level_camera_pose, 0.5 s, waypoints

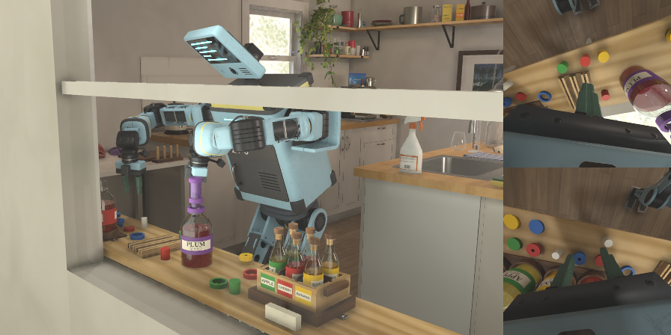R -470 458 2036, 3 99 9, 94 0 -35, 48. L -194 429 1763, -11 99 -3, 25 0 -97, 0. Base. Camera 599, 0 18 98, 100 0 0
R382614759503599509594500465048 L452607691489599497525500403000 B500500500

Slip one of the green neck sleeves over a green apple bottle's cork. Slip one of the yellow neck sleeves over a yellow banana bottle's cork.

R383614759505599509594499465048 L452607691490599498524500403000 B500446500
